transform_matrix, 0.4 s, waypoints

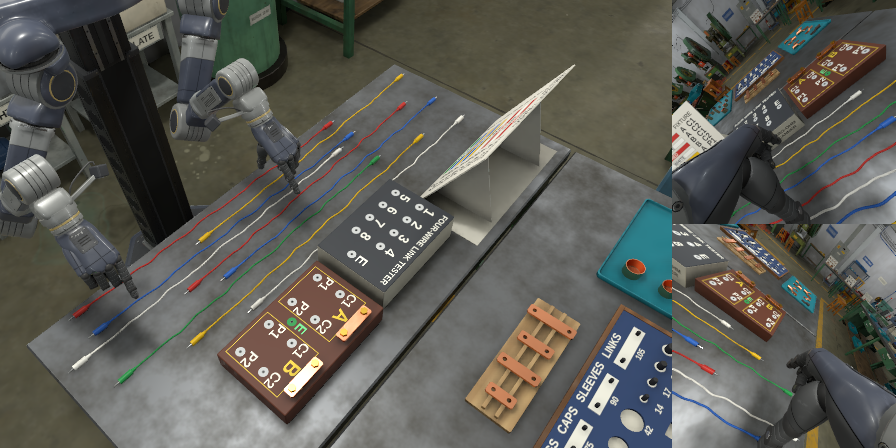R 439 -354 167, 0 0 -100, 100 0 0, 72, tips 15 -12 123, 15 105 124, 6 43 77, -10 40 70, -22 38 63. L 471 53 147, 0 0 -100, -100 0 0, 72, tips 15 12 123, 15 -105 124, 6 -44 74, -10 -40 66, -21 -39 60. Base. Camera 1149 -499 1058, -42 46 -78, 74 67 -1
right matrix: 0.000 1.000 -0.001 0.439 1.000 0.000 0.003 -0.354 0.003 -0.001 -1.000 0.167; gripper: 0.072; thumb: 0.015 -0.012 0.123; index: 0.015 0.105 0.124; middle: 0.006 0.043 0.077; ring: -0.010 0.040 0.070; little: -0.022 0.038 0.063
left matrix: 0.000 -1.000 -0.002 0.471 -1.000 0.000 0.002 0.053 -0.002 0.002 -1.000 0.147; gripper: 0.072; thumb: 0.015 0.012 0.123; index: 0.015 -0.105 0.124; middle: 0.006 -0.044 0.074; ring: -0.010 -0.040 0.066; little: -0.021 -0.039 0.060
base: 0.000 0.000 0.000

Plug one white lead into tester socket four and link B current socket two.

right matrix: -0.021 1.000 0.009 0.448 1.000 0.021 -0.019 -0.344 -0.019 0.008 -1.000 0.161; gripper: 0.045; thumb: 0.015 0.006 0.120; index: 0.016 0.085 0.117; middle: 0.006 0.043 0.075; ring: -0.010 0.041 0.066; little: -0.021 0.039 0.060
left matrix: 0.008 -1.000 -0.007 0.478 -1.000 -0.008 0.022 0.089 -0.022 0.007 -1.000 0.142; gripper: 0.046; thumb: 0.015 -0.005 0.121; index: 0.015 -0.086 0.119; middle: 0.006 -0.044 0.075; little: -0.020 -0.038 0.060
